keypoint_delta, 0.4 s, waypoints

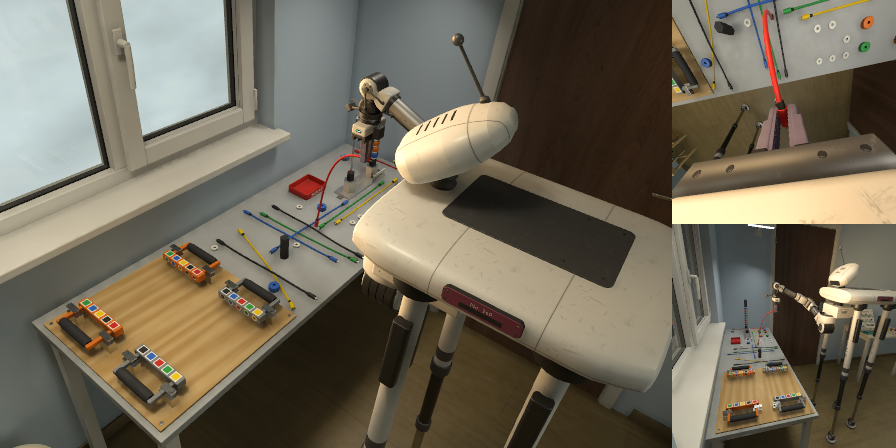R 147 769 1382, 0 100 -1, 59 1 81, 12. Base. Camera 1155, 4 60 80, 100 -7 0

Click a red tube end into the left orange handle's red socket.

R500500500508500510493499490 B507544502
